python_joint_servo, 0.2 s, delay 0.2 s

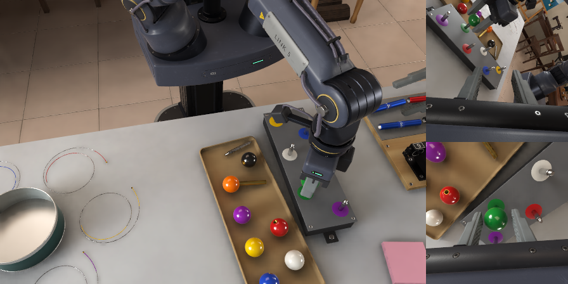R joints -32 65 -37 52 13 75 145, 616 -50 82, -1 -1 -100, -70 72 0, 45. L joints 27 58 41 52 10 94 -48, 570 154 186, -23 -88 -42, -68 -16 72, 45. Torso joints 428. Camera 870 -350 664, -56 22 -80, 37 93 0
right.servo_j([-0.567, 1.128, -0.640, 0.903, 0.235, 1.302, 2.526])
right.gripper.move(0.045)
left.servo_j([0.479, 1.004, 0.709, 0.907, 0.180, 1.633, -0.846])
left.gripper.move(0.045)
torso.move(0.428)

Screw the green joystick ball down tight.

right.servo_j([-0.498, 1.096, -0.463, 0.895, 0.073, 1.298, 1.707])
